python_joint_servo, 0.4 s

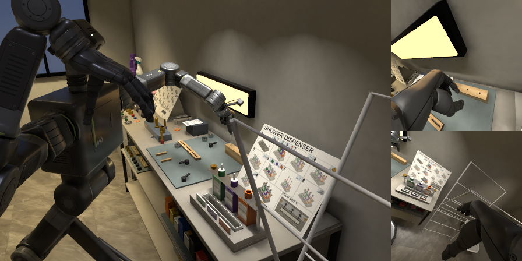R joints 107 67 -39 103 -75 116 -162, 322 -342 548, 0 0 -100, 89 45 0, 96, tips 15 -12 123, 21 106 124, 4 106 125, -13 107 122, -28 104 102. L joints 112 68 -122 105 53 -89 126, 467 481 201, 18 5 -98, -13 -99 -7, 8, tips 15 -30 124, 15 -63 126, 6 -43 74, -10 -40 66, -21 -39 59. Torso joints 305. Base. Camera 596 -845 736, -21 90 -37, 98 22 -2
right.servo_j([1.875, 1.169, -0.675, 1.793, -1.311, 2.018, -2.823])
right.gripper.move(0.096)
right.move_thumb(0.015, -0.012, 0.123)
right.move_index(0.021, 0.106, 0.124)
right.move_middle(0.004, 0.106, 0.125)
right.move_ring(-0.013, 0.107, 0.122)
right.move_little(-0.028, 0.104, 0.102)
left.servo_j([1.948, 1.188, -2.133, 1.839, 0.930, -1.552, 2.204])
left.gripper.move(0.008)
left.move_thumb(0.015, -0.030, 0.124)
left.move_index(0.015, -0.063, 0.126)
left.move_middle(0.006, -0.043, 0.074)
left.move_ring(-0.010, -0.040, 0.066)
left.move_little(-0.021, -0.039, 0.059)
torso.move(0.305)
base.move(0.000, 0.000, 0.000)

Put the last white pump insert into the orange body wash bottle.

right.servo_j([1.873, 1.171, -0.675, 1.795, -1.311, 2.017, -2.824])
left.servo_j([1.939, 1.315, -2.123, 1.675, 0.881, -1.463, 2.059])
left.gripper.move(0.007)
left.move_index(0.015, -0.064, 0.126)
left.move_ring(-0.010, -0.041, 0.066)
left.move_little(-0.022, -0.039, 0.059)
